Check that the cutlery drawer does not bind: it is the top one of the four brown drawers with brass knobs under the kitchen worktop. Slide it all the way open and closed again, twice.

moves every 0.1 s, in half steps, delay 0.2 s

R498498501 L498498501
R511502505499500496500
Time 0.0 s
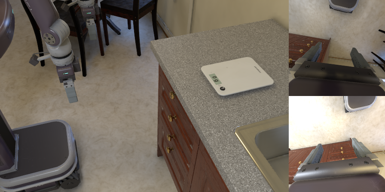C544 R431661423500600500473500596094e404539432 L436658513500600500472500596094e390549524

R528510510496498491497
R551520514494494484500
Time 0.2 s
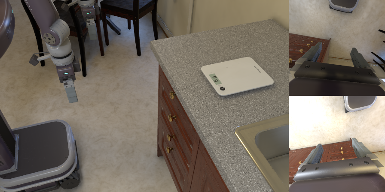C544 R431661423501600500473500596094e404539432 L436657513500600500472500596094e390549524

R571528520494494477496
R586534524494494470500
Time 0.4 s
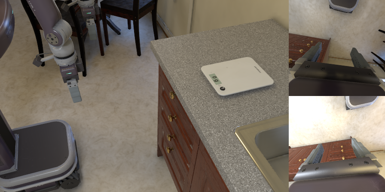C544 R435662424505600498472503596091e405540432 L436657513500600500472500596094e390550524

R597536526495494467496
R603536527495496465500
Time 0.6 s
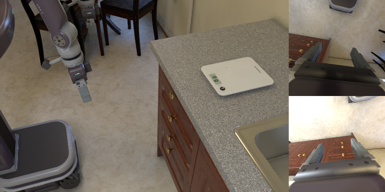C544 R444666427514599497471507595087e408543434 L436658513500600500472500596094e390550524

R602536530496496462497
R602534533500498461500
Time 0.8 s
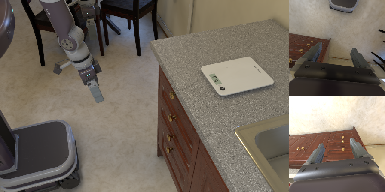C544 R454670429525597496470512595083e413548436 L436658513500600500472500596094e390550524

R599532532503498462497
R595530530508498461500
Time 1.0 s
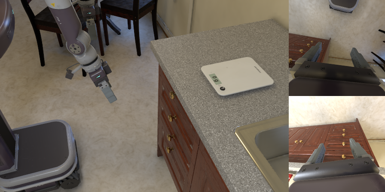C544 R465674433538592495471517594080e417555438 L436658513500600500472500596094e390549524

R588528527513500462496
R583526526517500464500
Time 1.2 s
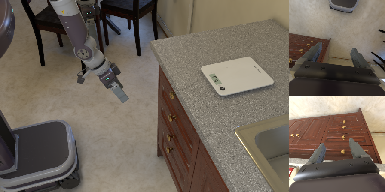C544 R476678436549587497473519594077e421561440 L436658513500600500472500596094e390549524

R578522527520498465496
R573520526521496467500
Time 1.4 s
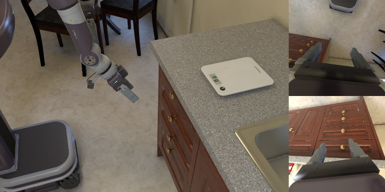C544 R485682439560580502475517595073e424569441 L436658513500600500472500596094e390549524

R567520525522496468497
R562516524522496471500
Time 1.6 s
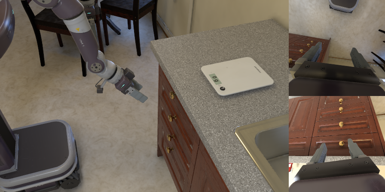C544 R494684442569572508476512596069e427576440 L436658513500600500472500596094e390549524

R552512520521496474500
R539510515514496478500
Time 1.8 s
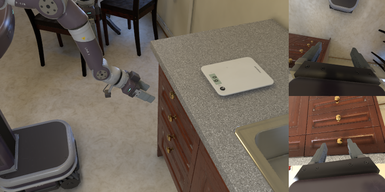C544 R501687445576563515475507597066e429584439 L436658513500600500472500596094e390549524

R528506510510496483500
R516500506508498490500
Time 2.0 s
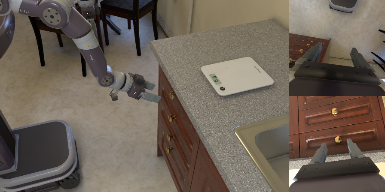C544 R506688447581556520474502597066e430591439 L436658513500600500472500596094e390549524

hold
hold
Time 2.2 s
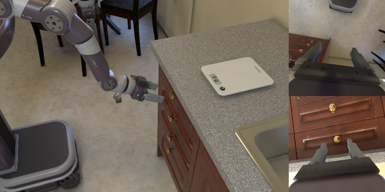C544 R509689448583551523473500596066e430597438 L436658513500600500472500596094e390549524

hold
hold
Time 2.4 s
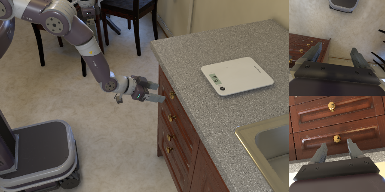C544 R509689448583550524473499596066e430598438 L436658513500600500472500596094e390549524

hold
R497496502
hold
R497496502 L497498502
hold
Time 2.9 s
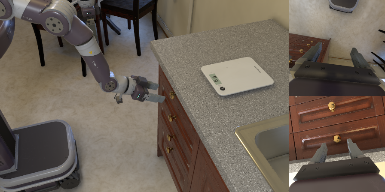C544 R509689448583550524473499596066e430598438 L436658513500600500472500596094e390549524

hold
R513504505499500498496
R533512509499500498490
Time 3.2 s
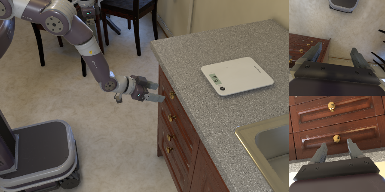C544 R509689448583550524473500596066e430598438 L436657513500600500472500596094e390549524

R546520515
R553524518500500500496
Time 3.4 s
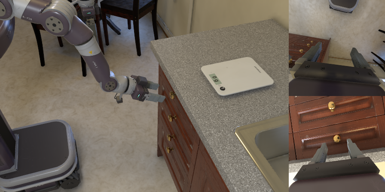C544 R510689448583550523473500596062e430599438 L436657513500600500472500596094e390549524

R547522516
R537518512
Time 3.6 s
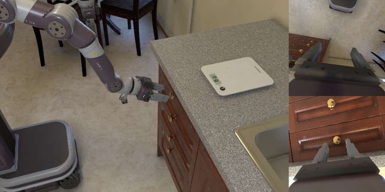C544 R516692450584550523473500596056e431604440 L436657513500600500472500596094e390549524

R523510509
R511504505
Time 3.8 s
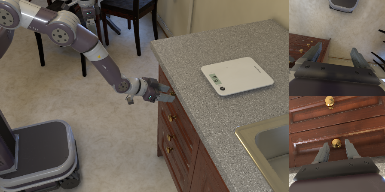C544 R521695452583550524473500596052e431610441 L436658513500600500472500596094e390549524

R504500502
hold
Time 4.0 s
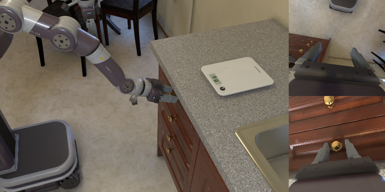C544 R524696452583550524473500596052e430615442 L436658513500600500472500596094e390549524

R498496501
R497496502500500500460
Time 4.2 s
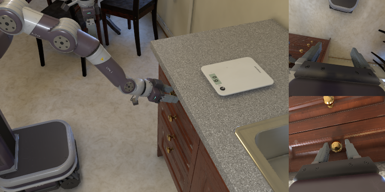C544 R525697453583550523473500596052e430616442 L436657513500600500472500596094e390549524

R497496502500500500460
R498496501500500500460
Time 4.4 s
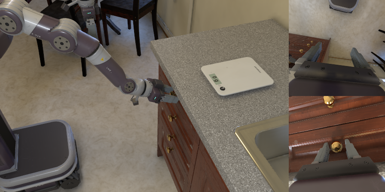C544 R525697453583550523473500596052e430616442 L436657513500600500472500596094e390549524

hold
hold
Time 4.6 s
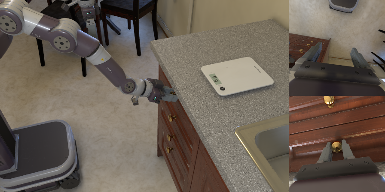C544 R525697452583550523473500596034e430616442 L436658513500600500472500596094e390549524

hold
R494496502
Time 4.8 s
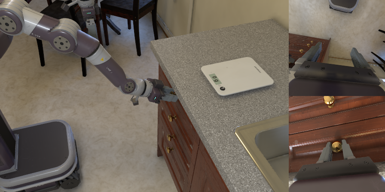C544 R525697452583550523473500596034e430616442 L436657513500600500472500596094e390549524

R477496498
R454496492
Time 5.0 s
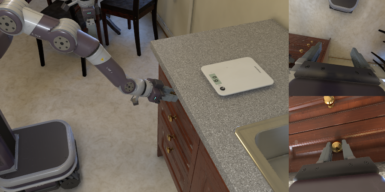C544 R525697452583550523473500596034e430616442 L436658513500600500472500596094e390549524

R420496484
R385496476
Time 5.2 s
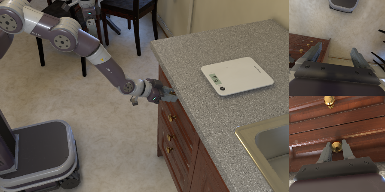C544 R524697452584550523473500596034e430615442 L437658513500600500472500596094e390549524

R376498473
R390500475
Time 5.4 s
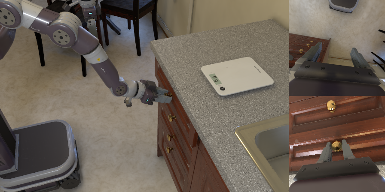C544 R514696449584549523473500596034e430609440 L437658513499600500472500596094e390549524

R398500477
R395500477
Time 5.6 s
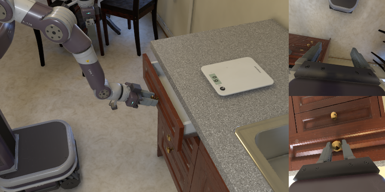C544 R501696446584550523473500596034e429603437 L436657512500600500472500596094e390549524

R392500476
R390502475501500502500
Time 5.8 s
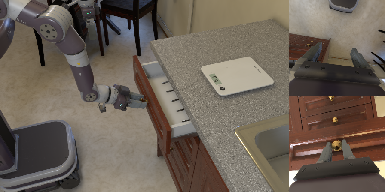C544 R490696442584550523473501596034e427600433 L436658513500600500472500596094e390549524

R387502475
R385502476
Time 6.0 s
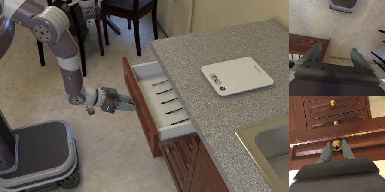C544 R479696439584550523473501596034e424598428 L437658513500600500472500596094e390549524

R388502477
R390502475
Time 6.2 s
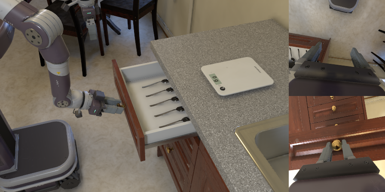C544 R467696436584550523473501596034e421598423 L436658513500600500472500596094e390549524

R387502475
R387500475
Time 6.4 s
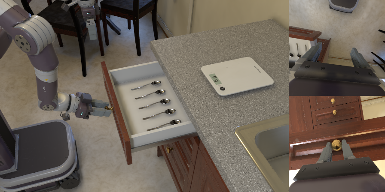C544 R455696433584550523473501596034e417599416 L436658513500600500472500596094e390549524

R387500475
R390500475
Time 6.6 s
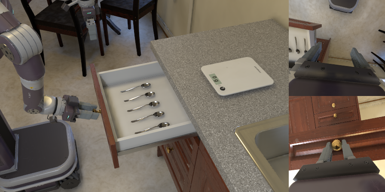C544 R443696429584550524472501596034e410600407 L436658513500600500472500596094e390549524

R393500478
R403500481
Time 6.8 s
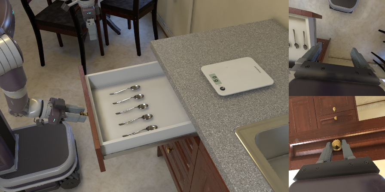C544 R432696426583550524472501596034e400602397 L436658513500600500472500596094e390549524

R428500486
R454500492
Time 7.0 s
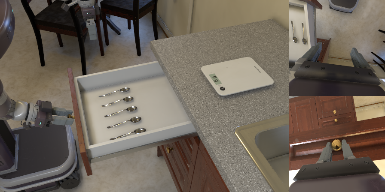C544 R421696423583550524472501596034e385603388 L436658513500600500472500596094e390549524

R478500500
hold
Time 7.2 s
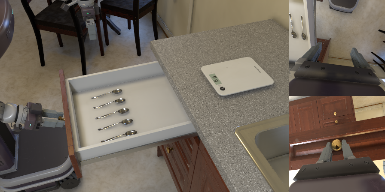C544 R414696421583550523473501596034e373603383 L436657513500600500472500596094e390549524

hold
hold
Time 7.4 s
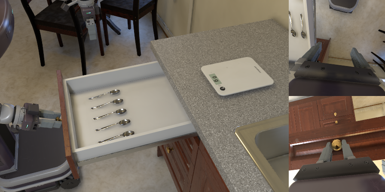C544 R412696420583550523473501596034e369603382 L436657513500600500472500596094e391550524

R496500505
R492500503
R488498503
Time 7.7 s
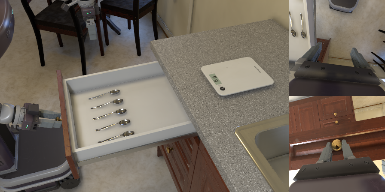C544 R412696420583550523473501596034e369603382 L436658513500600500472500596094e391550524

R484498501
R484498501
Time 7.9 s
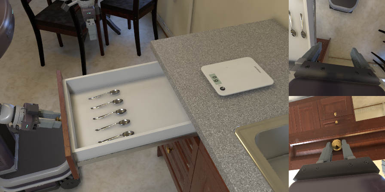C544 R412696420583550523473501596034e368603382 L436658513500600500472500596094e391550524

R484498501
R486498500
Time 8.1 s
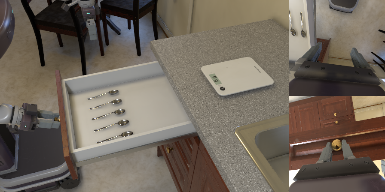C544 R411696420583550523473501596034e366603381 L436658513500600500472500596094e391550524

R486498500
R486498500
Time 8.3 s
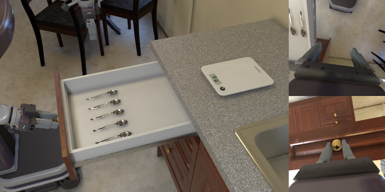C544 R409696420583550523473501596034e365603381 L436657513500600500472500596094e390550524

R498498504500500500500
hold
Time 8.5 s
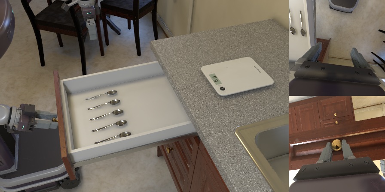C544 R409696419583550523473501596034e363603381 L437658513500600500472500596094e390550524

hold
hold
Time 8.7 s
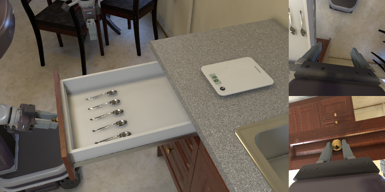C544 R409696419583550523473501596034e363603380 L436657513500600500472500596094e390549524

R497498502
hold
